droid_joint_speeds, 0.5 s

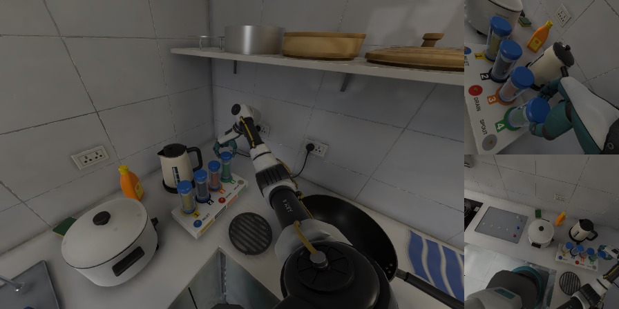R joints 53 44 62 63 -99 -56, 538 -508 1004, 1 -2 -100, 71 71 -1, 50, tips 15 14 124, 24 79 126, 6 79 125, -10 41 60, -21 40 55. Torso joints 347. Base. Head -45 34. Camera 73 -68 1465, 56 -59 -58, -71 -71 2

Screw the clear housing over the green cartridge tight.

[-0.60, 0.03, 0.86, -0.79, 0.43, 1.97, 0.63, 0.000, 0.000, 0.000, 0.000, 0.000, 0.000, 0.000, 0.000, 0.000, 0.000, 0.001, -0.003, -0.001, 0.001, -0.005, 0.000, 0.000, 0.000, 0.000, 0.00, 0.00]
